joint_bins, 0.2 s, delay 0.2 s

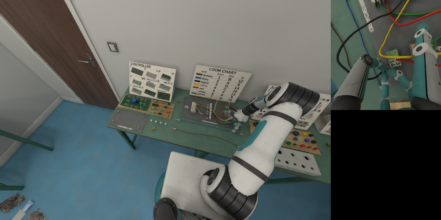R joints 25 59 85 13 48 38, 578 -196 900, -9 23 -97, 28 -93 -24, 2, tips 0 -9 134, 100 -32 140, 5 6 133, -8 6 133, -89 -29 144. Torso joints 827. Base. Camera 11 203 1761, 53 14 -83, 25 -97 0

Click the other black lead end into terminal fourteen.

127 128 127 128 129 129 0 128 128 128 128 128 128 128 128 128 128 128 128 128 128 128 128 128 128 128
